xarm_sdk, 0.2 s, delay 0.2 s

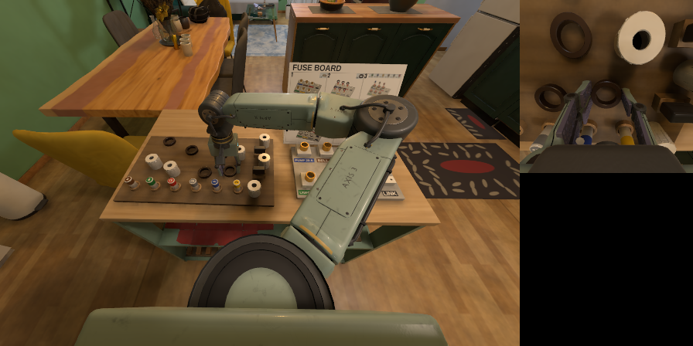R 624 117 31, 0 0 -100, 0 -100 0, 48. Base. Head 1 53. Camera 230 1 537, 60 1 -80, 1 -100 0
arm.set_servo_cartesian([624.1, 117.2, 31.4, 179.9, 0.2, -0.1])
arm.set_gripper_position(341)
base.move(0.0, 0.0, 0.0)
head.move(0.8, 53.4)

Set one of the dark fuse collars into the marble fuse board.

arm.set_servo_cartesian([624.6, 116.2, 46.4, 179.9, 0.1, 0.0])
arm.set_gripper_position(282)
base.move(-0.1, -0.1, 0.0)
